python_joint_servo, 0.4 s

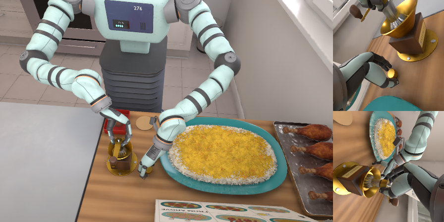R joints 65 30 -49 92 68 -62 -21, 584 28 133, 61 2 -79, 0 100 2, 18, tips 13 22 104, 18 53 106, 4 51 106. L joints 72 45 -75 77 80 -45 30, 614 125 21, 0 0 -100, -82 57 0, 35, tips 13 -16 105, 18 -63 105, 3 -63 105. Torso joints 234. Base. Camera 968 152 728, -66 3 -75, -4 100 7
right.servo_j([1.128, 0.518, -0.856, 1.597, 1.187, -1.077, -0.362])
right.gripper.move(0.018)
right.move_thumb(0.013, 0.022, 0.104)
right.move_index(0.018, 0.053, 0.106)
right.move_middle(0.004, 0.051, 0.106)
left.servo_j([1.260, 0.789, -1.315, 1.341, 1.390, -0.783, 0.526])
left.gripper.move(0.035)
left.move_thumb(0.013, -0.016, 0.105)
left.move_index(0.018, -0.063, 0.105)
left.move_middle(0.003, -0.063, 0.105)
torso.move(0.234)
base.move(0.000, 0.000, 0.000)

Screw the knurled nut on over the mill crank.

right.servo_j([1.118, 0.517, -0.858, 1.596, 1.177, -1.068, -0.368])
right.gripper.move(0.003)
right.move_thumb(0.015, 0.042, 0.098)
right.move_index(0.017, 0.038, 0.100)
right.move_middle(0.004, 0.045, 0.103)
left.servo_j([1.255, 0.780, -1.316, 1.331, 1.385, -0.777, 0.523])
left.move_index(0.017, -0.062, 0.105)
left.move_middle(0.003, -0.062, 0.105)
